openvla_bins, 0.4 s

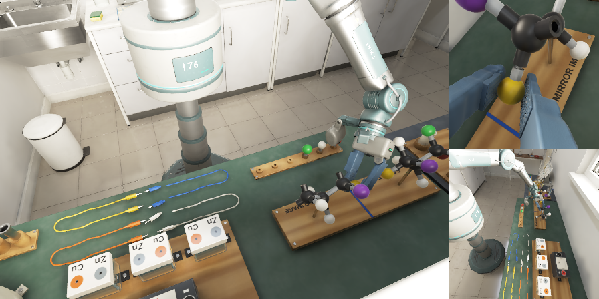R 329 102 676, -33 94 9, -55 -27 79, 25. Base. Camera 683, -4 -68 -73

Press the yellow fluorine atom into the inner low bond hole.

119 126 121 128 127 128 0 128 128 128
